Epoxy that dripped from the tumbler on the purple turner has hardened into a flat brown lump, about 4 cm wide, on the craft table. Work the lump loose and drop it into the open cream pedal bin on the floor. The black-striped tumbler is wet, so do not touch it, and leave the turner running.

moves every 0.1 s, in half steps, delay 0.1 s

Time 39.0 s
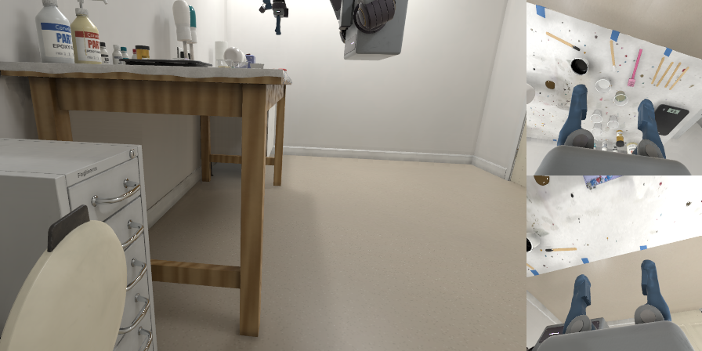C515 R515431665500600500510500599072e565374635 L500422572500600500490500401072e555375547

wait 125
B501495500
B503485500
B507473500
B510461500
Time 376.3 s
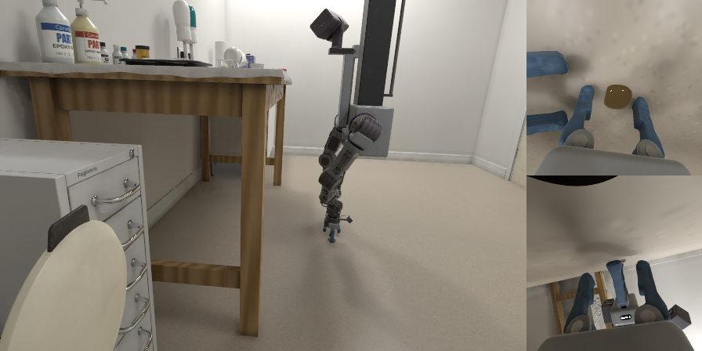C515 R596676638485554418598500482060e594590693 L593681624500600500482500402055e575587582

hold
L500514500499498502490
L500514500499498502490
L500514500500498500490
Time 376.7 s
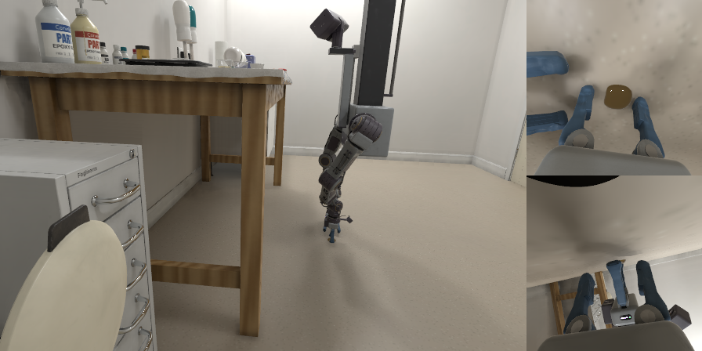C515 R596676638485554418598500482060e594590693 L593681624500600500482500402055e575587582

hold
hold
L500514496500500500479
hold
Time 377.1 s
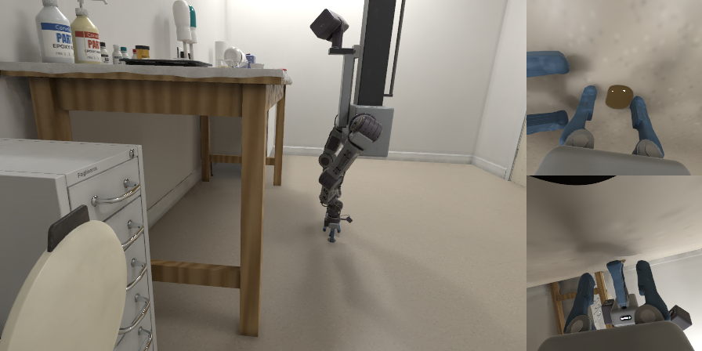C515 R596676638485555418598500482060e594590693 L593681625500600500482500402048e575587582

hold
hold
hold
hold
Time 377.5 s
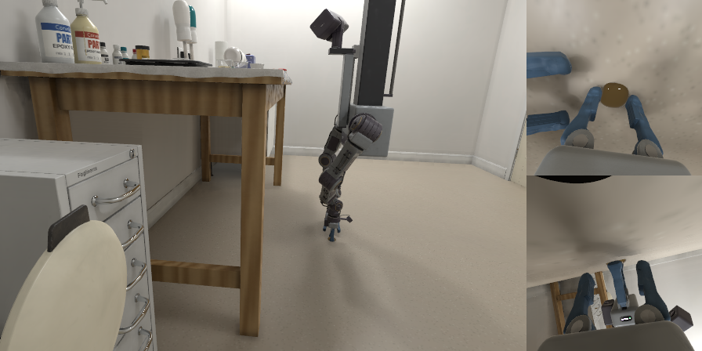C515 R596676639485555418598500482060e594590693 L593680625500600500482500402033e575587582

L499516493498500499493
hold
hold
hold
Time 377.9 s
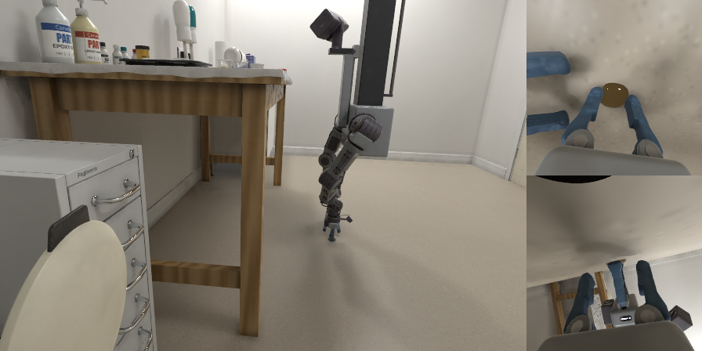C515 R596676638485555418598500482060e594590693 L593680625500600500482500402032e575587582

hold
hold
L499506493499500502524
L499498493
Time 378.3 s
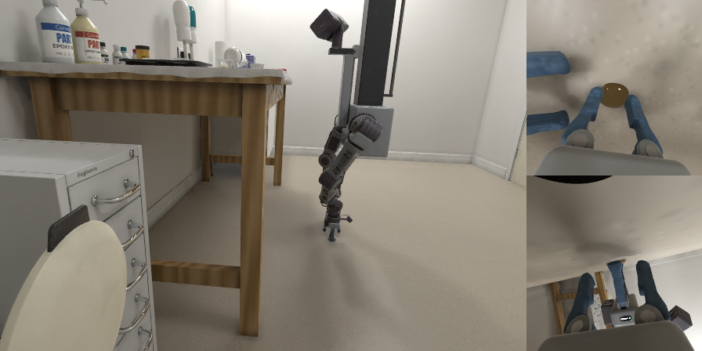C515 R596676638485555418598500482060e594590693 L593680625500600500482500402032e575587582

L500498491
L500498491
L498506495
L498514499
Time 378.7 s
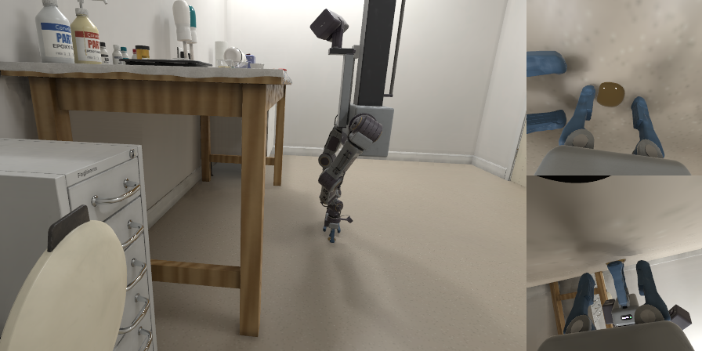C515 R596676638485554418598500482060e594590694 L593680623500600500482500402056e574587581

L499516502
hold
hold
hold
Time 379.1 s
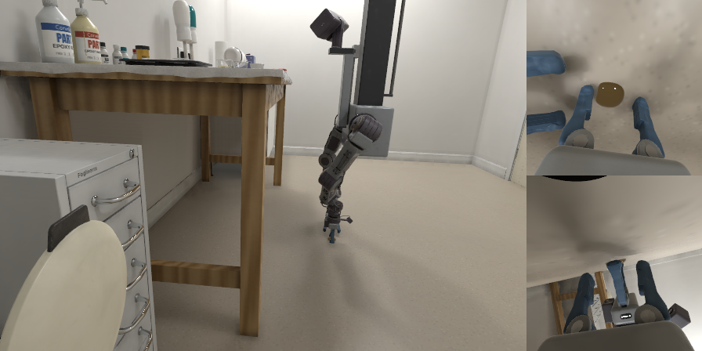C515 R596676638485554418598500482060e594590693 L593681623500600500482500402056e574587581

hold
hold
L502514501498500499490
L502514501498500499490
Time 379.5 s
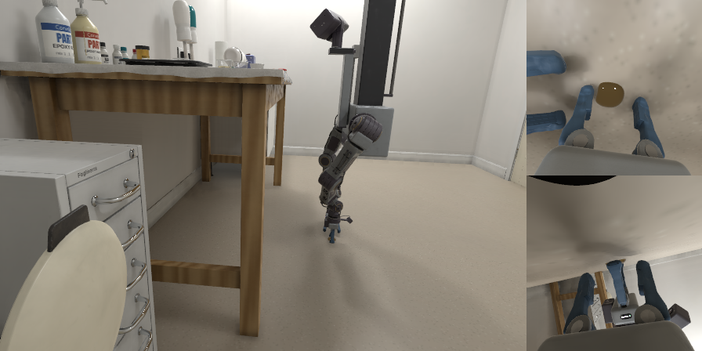C515 R596676638485554418598500482060e594590693 L593681623500600500482500402056e574587581

L502514501500500500490
hold
hold
L500514500498500499476
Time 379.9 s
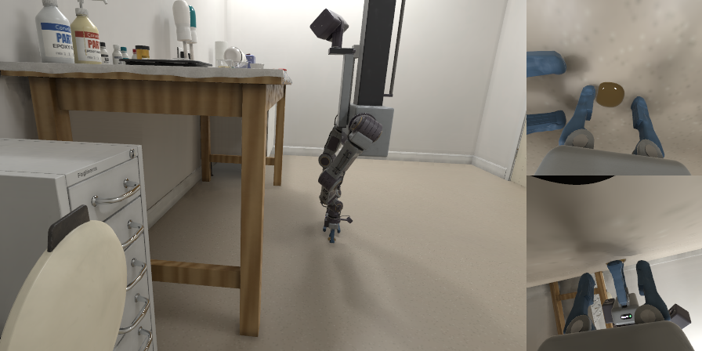C515 R596676638485554418598500482060e594590693 L593681623500600500482500402050e574587581

hold
hold
hold
hold
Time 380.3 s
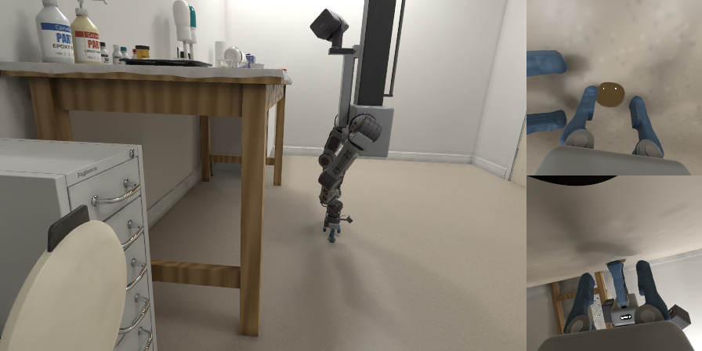C515 R596676638485554418598500482060e594590693 L593680624500600500482500402042e574587581

L501500498500500500500
L499500497
hold
hold
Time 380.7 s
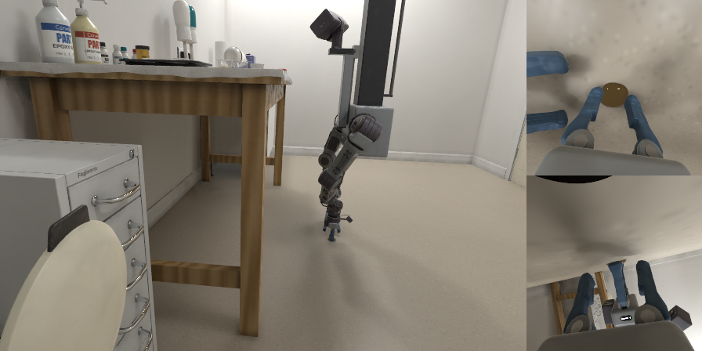C515 R596676638485555418598500482060e594590694 L593680625500600500482500402031e574587581

hold
L499502497500500500496
hold
L499502497500500500526
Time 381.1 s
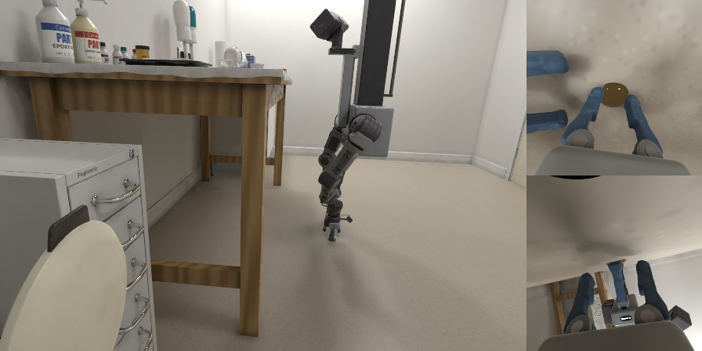C515 R596676638485555418598500482060e594590694 L593680625500600500482500402030e574587581

hold
hold
hold
hold
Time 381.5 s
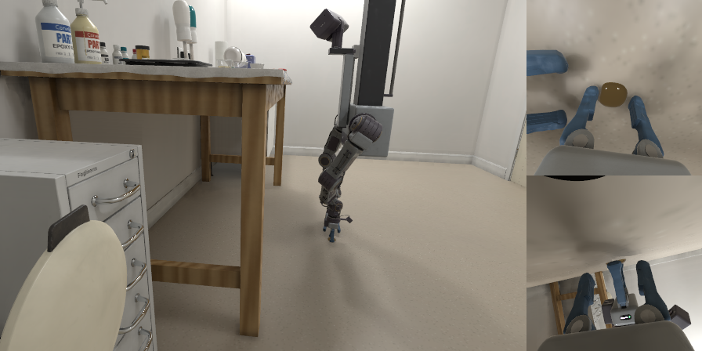C515 R596676638485554418598500482060e594590693 L593680624500600500482500402052e574587581

hold
L501500503
L504500506
L505504509
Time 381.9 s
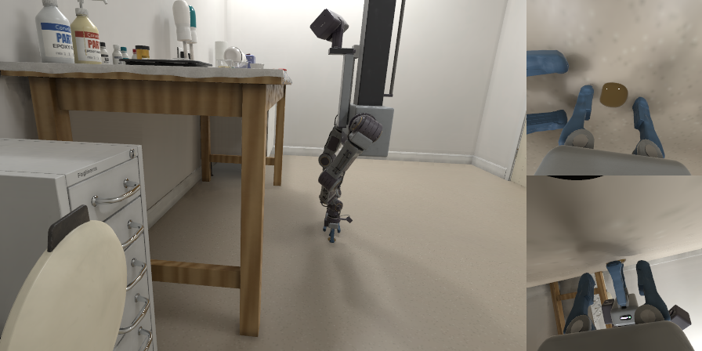C515 R596676638485555418598500482060e594590694 L593680624500600500482500402056e574587581

L503512508500502500500
L502516505
hold
hold
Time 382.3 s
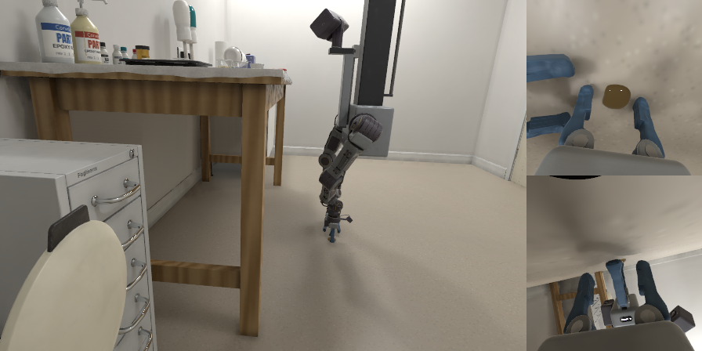C515 R596676638485554417598500482060e594590693 L594681625500600500482500402057e575587583

hold
hold
hold
L501516503500500500490
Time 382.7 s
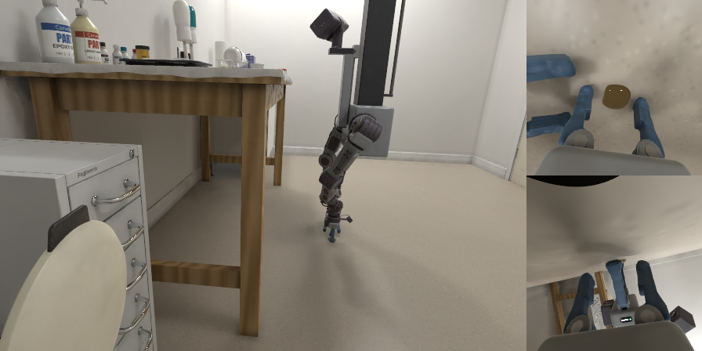C515 R596676638485554417598500482060e594590693 L594681625500600500482500402057e575587583

L501516503500500500490
L501516503500500500490
hold
hold
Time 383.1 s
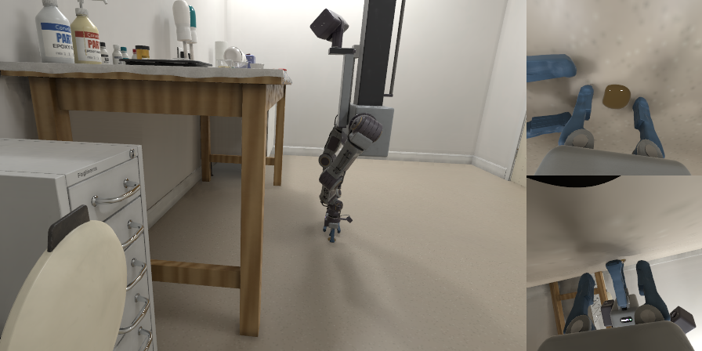C515 R596676638485554418598500482060e594590693 L594681626500600500482500402053e575587583

L501500503500500500490
L501500503500500500490
L501500503500500500490
L501500507500500500490
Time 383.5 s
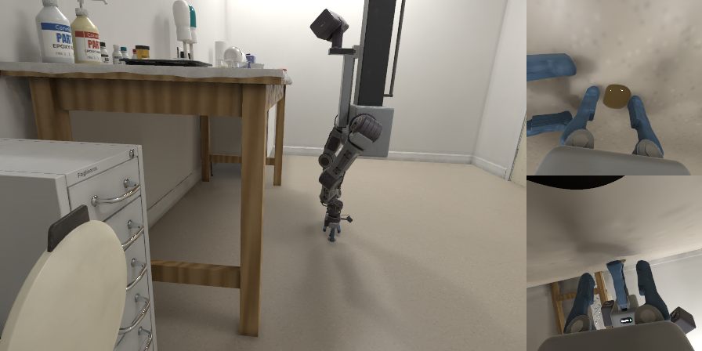C515 R596676637485554417598500482060e594590694 L594680625500600500482500402040e575587583

L501502507500500500490
hold
hold
R496504476 L500502496517502497493
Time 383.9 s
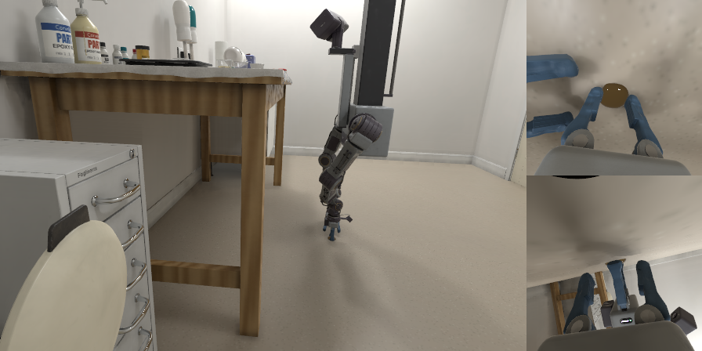C515 R596676638485555418598500482060e594590694 L594680627500600500483500402032e575587584

R492506459 L500500496536502493504
R489508438 L500496496560500488500
R488510431 L500492491577500485500
R490510436 L499490488585498482500e481496388
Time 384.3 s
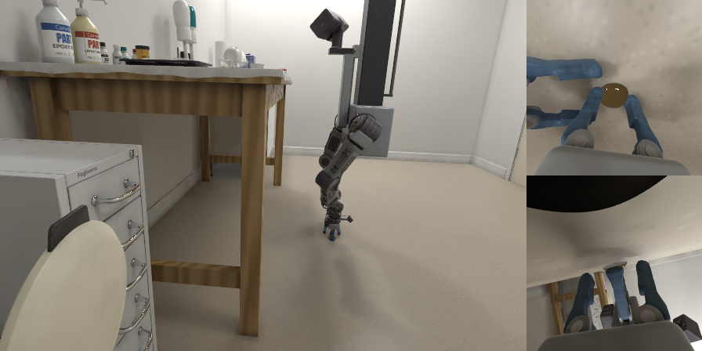C515 R595677631485554417598500482060e594591690 L594679627504597523482523404032e570586575

R493508448500500500460 L500490487583500483500e509506405
R496504470500500500460 L499494488558500489500
R501502489500500500460 L501496498530500496503
R502500505502500501460
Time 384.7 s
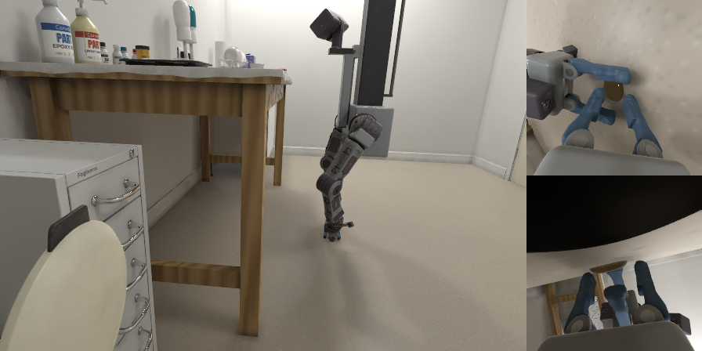C515 R593678622485554417598500482052e595593684 L593677624512578561486562423026e568586559

R500500504500500500460
R499500502500500500461
L501502503
hold
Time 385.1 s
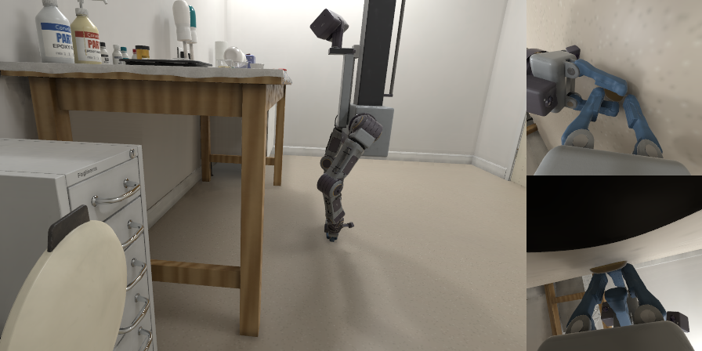C515 R593678622485554417598500482017e595593684 L593677625512577562486563424028e569586558

hold
L501500503
hold
hold
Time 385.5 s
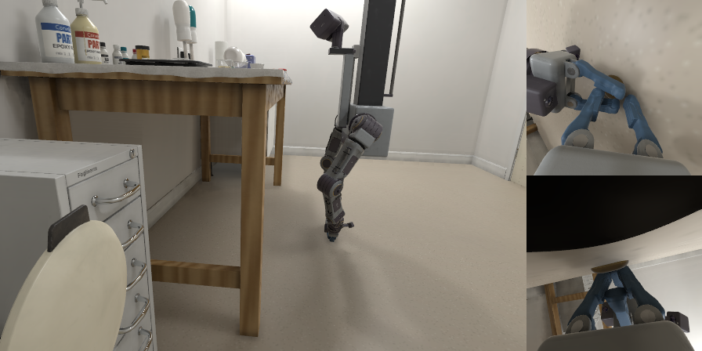C515 R593678622485554417598500482009e595593684 L593677625512577562486563424028e569586558

hold
hold
hold
hold
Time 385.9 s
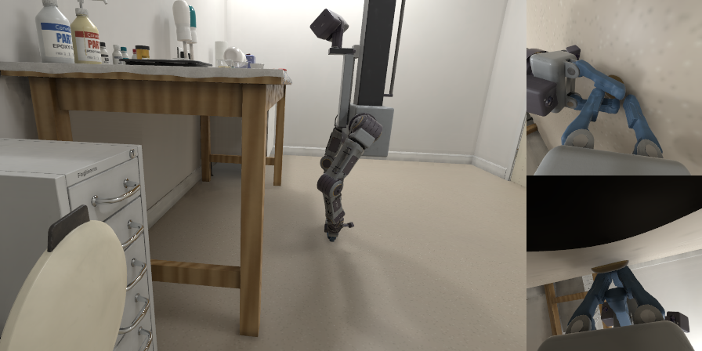C515 R593678622485554417598500482009e595593684 L593677625512577562486563424028e569586558

hold
hold
hold
hold
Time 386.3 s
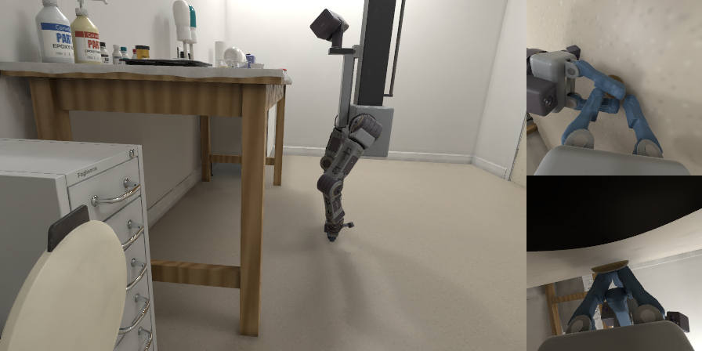C515 R593678622485554417598500482009e595593684 L593677625512577562486563424028e569586558

hold
hold
hold
hold
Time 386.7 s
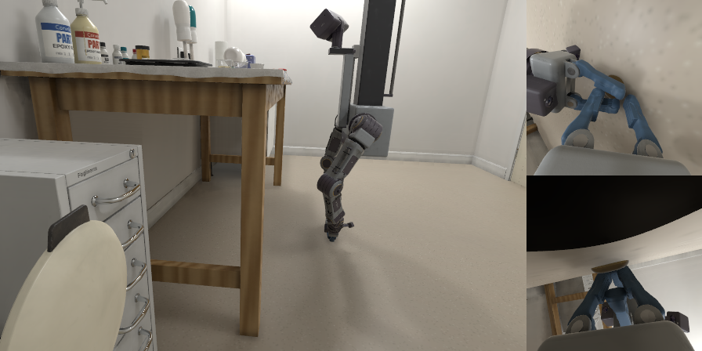C515 R593678622485554417598500482009e595593684 L593677625512577562486563424028e569586558

hold
hold
hold
hold
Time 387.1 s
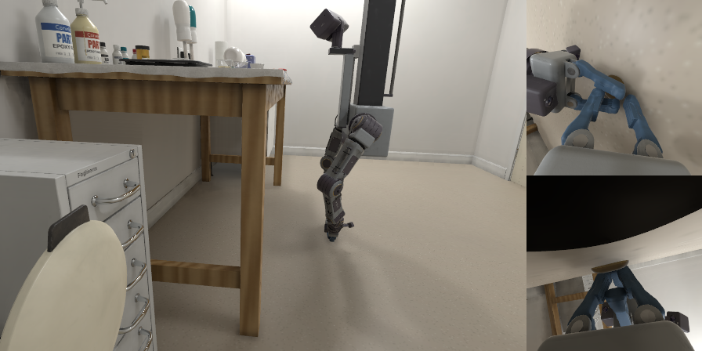C515 R593678622485554417598500482009e595593684 L593677625512577562486563424028e569586558

hold
hold
hold
hold
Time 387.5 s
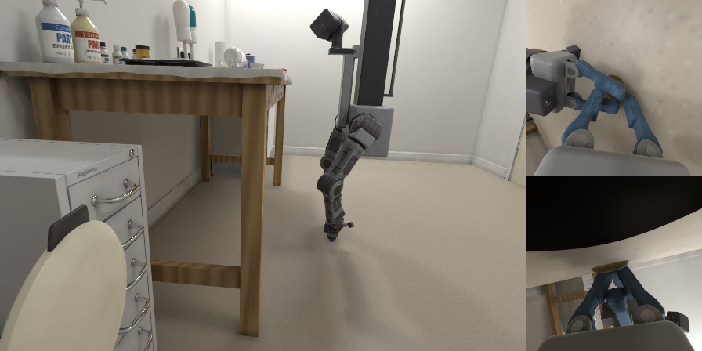C515 R593678622485554417598500482009e595593684 L593677625512577562486563424028e569586558

hold
hold
hold
hold
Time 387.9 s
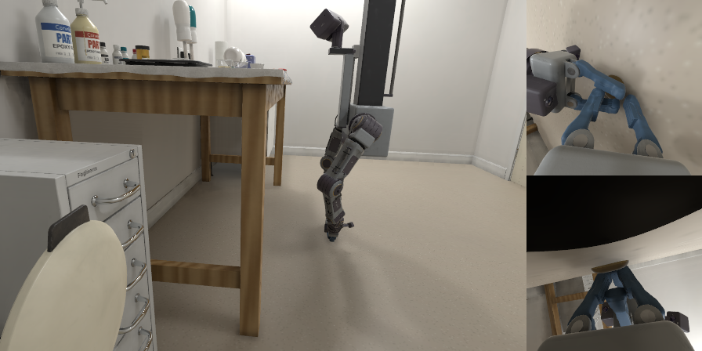C515 R593678622485554417598500482009e595593684 L593677625512577562486563424028e569586558

hold
hold
hold
hold
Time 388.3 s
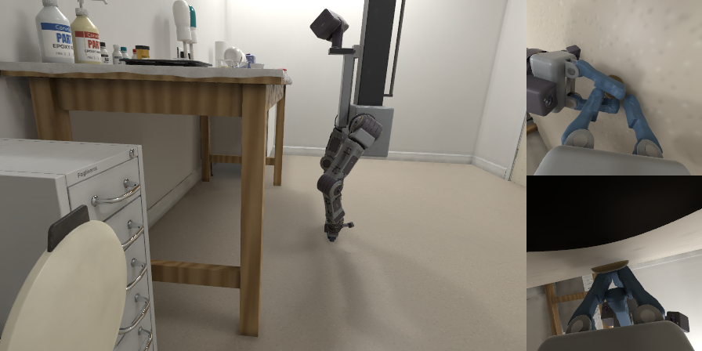C515 R593678622485554417598500482009e595593684 L593677625512577562486563424028e569586558

hold
hold
hold
hold
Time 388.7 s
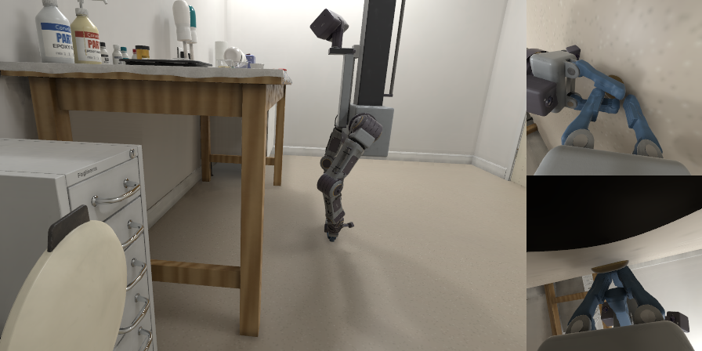C515 R593678622485554417598500482009e595593684 L593677625512577562486563424028e569586558

hold
hold
hold
hold
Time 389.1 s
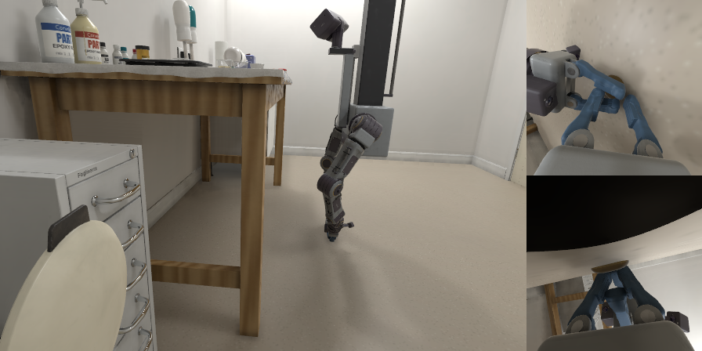C515 R593678622485554417598500482009e595593684 L593677625512577562486563424028e569586558

hold
hold
hold
hold
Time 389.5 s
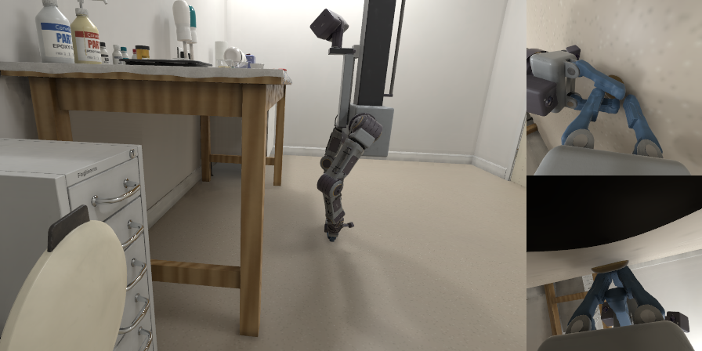C515 R593678622485554417598500482009e595593684 L593677625512577562486563424028e569586558

hold
hold
hold
hold
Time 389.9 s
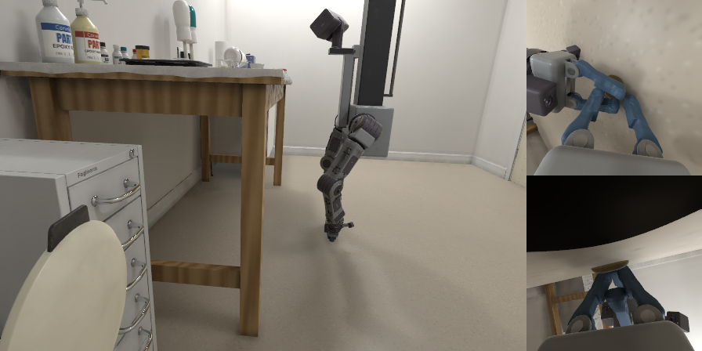C515 R593678622485554417598500482009e595593684 L593677625512577562486563424028e569586558

hold
hold
hold
hold
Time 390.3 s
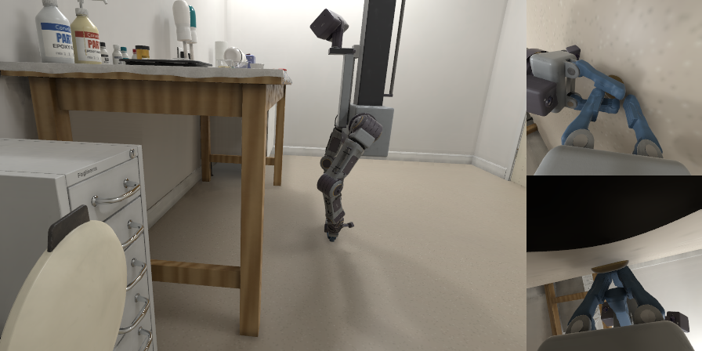C515 R593678622485554417598500482009e595593684 L593677625512577562486563424028e569586558

hold
hold
hold
hold
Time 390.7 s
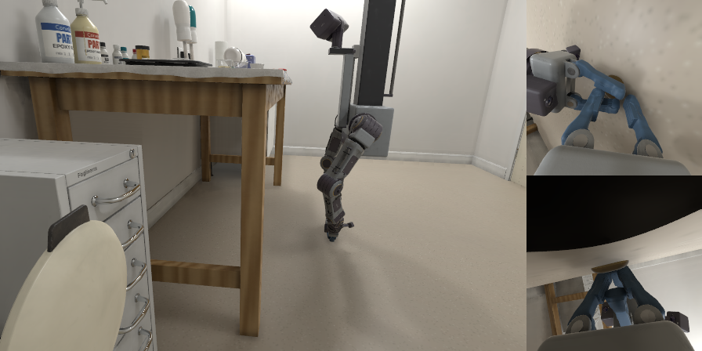C515 R593678622485554417598500482009e595593684 L593677625512577562486563424028e569586558

hold
R500500500500500500540
R500500500500500500540
R500500500500500500540
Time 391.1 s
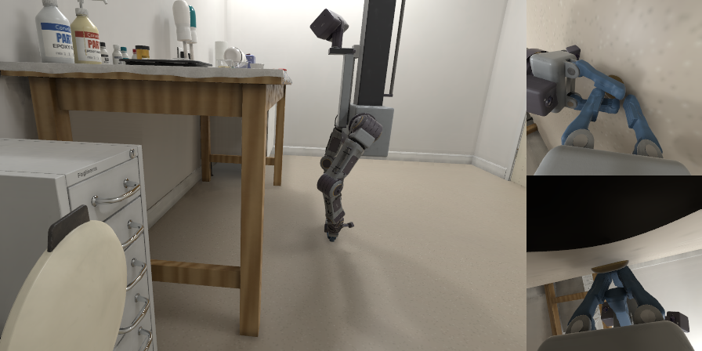C515 R593678622485554417598500482011e595593684 L593677625512577562486563424028e569586558

R500500500500500500540 L500500500
R502500501500500500537
hold
hold
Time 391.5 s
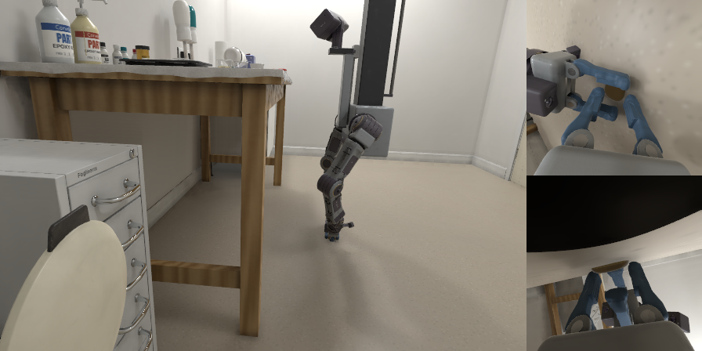C515 R593678623485554417598500482044e595593684 L593677625512577562486563424028e569586558

R500500500
hold
hold
hold
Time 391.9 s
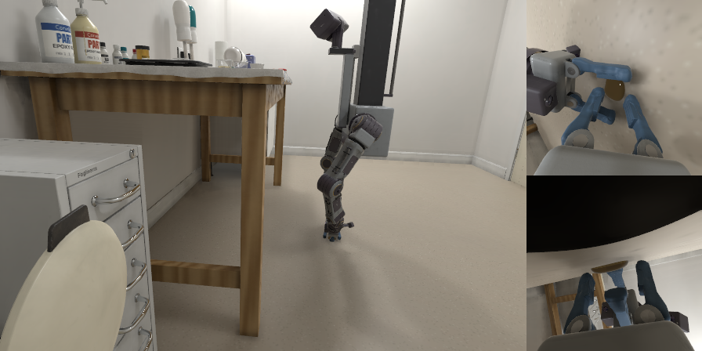C515 R593678623485554417598500482059e595593684 L593677625512577562486563424028e569586558

hold
R500500504 L500498500496500500528
R502498510 L499498502490500502500
R503498521 L500496504483500503500
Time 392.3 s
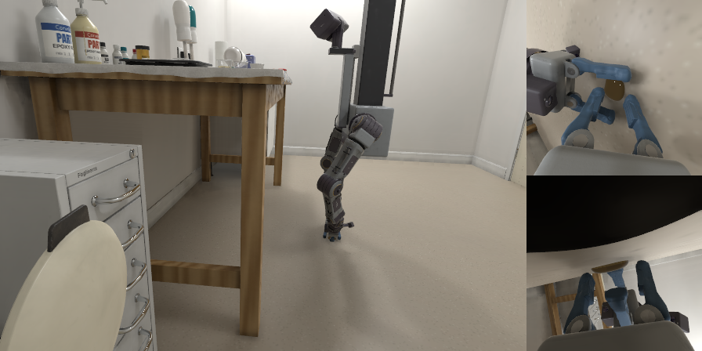C515 R593678623485554417598500482059e595593684 L593677625512578561486562423030e569586558

R505496533 L502498505476500504500
R508496544 L501502503466500506500
R509494548 L499506497459500508500
R510494551 L499510493452500509500
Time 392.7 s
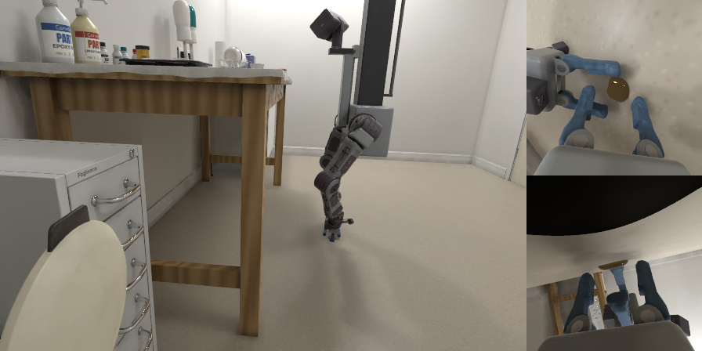C515 R594678630485554418598500482059e595592687 L594676627510586549484550415055e566585561

R510494551500500500500 L498510490452500509500
R509494548 L500508496452500509500
R508494545 L501506503454500509500
R507496536 L501504507458500509500
